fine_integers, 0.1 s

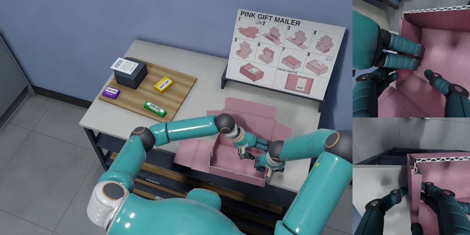R 454 -148 883, 23 11 -97, -9 99 9, 16, tips 0 -17 145, 12 16 146, -12 16 146. L 480 -110 919, 13 -58 -80, -16 78 -60, 54, tips 0 36 145, 12 -35 147, -12 -35 147. Base. Camera -259 -159 2129, 53 28 -80, 37 -93 -8
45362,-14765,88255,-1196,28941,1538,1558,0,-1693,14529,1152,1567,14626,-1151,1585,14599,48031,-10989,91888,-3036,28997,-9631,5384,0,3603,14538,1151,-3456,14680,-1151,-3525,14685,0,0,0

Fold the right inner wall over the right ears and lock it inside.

45450,-14768,88246,-1201,28944,1537,1541,0,-1637,14522,1151,1530,14619,-1152,1513,14590,48093,-10652,91831,-3130,29215,-9198,4175,0,3647,14558,1151,-2373,14476,-1152,-2234,14482,3,-11,-2
